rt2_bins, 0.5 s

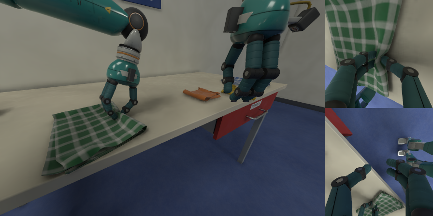R 413 -151 910, 1 1 -100, -100 4 0, 32, tips 0 -25 145, 12 24 146, -12 24 146. L 476 133 822, -22 26 -94, 62 -70 -34, 7, tips 0 13 146, 12 -12 147, -12 -12 147. Base. Head 0 26. Camera 192 0 976, 90 0 -44, 0 -100 0

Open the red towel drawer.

0 128 128 128 128 128 128 191 128 128 128 128 128 128 128 128 128 127 130 129 135 134 128 255 128 126 128 128 134 128 128 135 128 128 128 128 128 128
